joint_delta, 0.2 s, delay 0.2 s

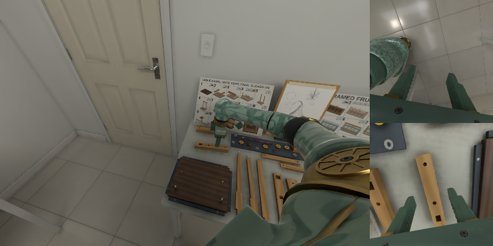R joints 39 58 -44 75 93 -93 -10, 451 -483 79, 0 0 -100, -72 69 0, 56. L joints 63 85 -61 122 121 -109 -8, 354 403 269, -1 0 -100, 98 18 -1, 54. Torso joints 372. Base. Head -35 42. Camera 123 -46 665, 61 -43 -67, -57 -82 0

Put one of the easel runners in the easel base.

L500499500498500499499500 B500501507
